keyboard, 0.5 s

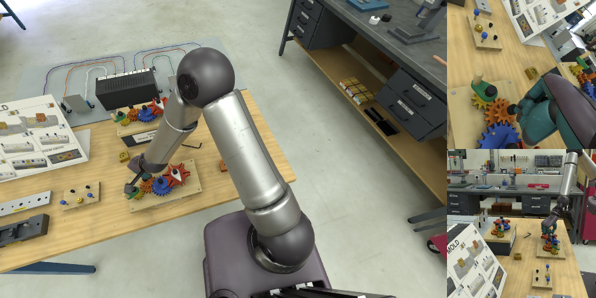R -315 734 337, -1 100 0, -87 -1 49, 0, tips 21 43 81, 18 45 124, 6 43 75, -10 40 66, -23 39 60. Base. Camera 836, 0 84 54, 100 0 0

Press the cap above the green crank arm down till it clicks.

> a32 r14 s38 index 1 -4 -1
